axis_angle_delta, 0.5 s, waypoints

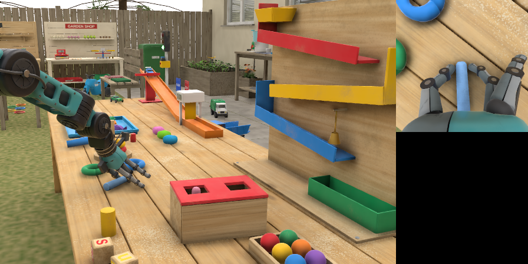R 581 511 15, 40 35 -85, 66 -75 0, 23, tips 0 -20 122, 19 85 110, 0 18 123, -19 85 110. Camera 357 -718 446, 35 91 -23, 93 -36 0

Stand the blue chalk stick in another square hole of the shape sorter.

position: 0.0 0.0 0.0; gripper: 1.5; thumb: 0.0 0.4 -0.1; index: 0.0 0.2 -0.2; middle: 0.0 -0.5 -0.1; ring: 0.0 0.2 -0.2
